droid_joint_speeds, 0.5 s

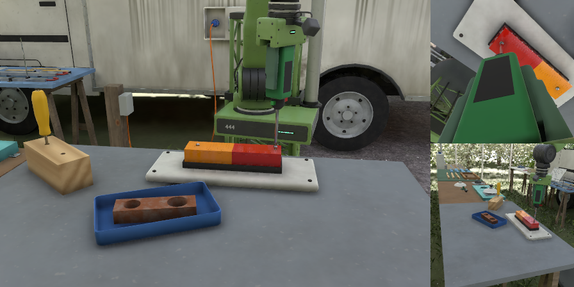R joints -18 18 115 -2 48 -46, 658 184 210, -1 -2 -100, 90 -43 0, 41. Torso joints 571. Base. Camera 1456 319 383, -88 -31 -35, -33 95 -1

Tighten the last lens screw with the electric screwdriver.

[0.00, 0.02, 0.03, 0.00, -0.05, 0.00, 0.69, -0.001, 0.000, 0.000, 0.000]
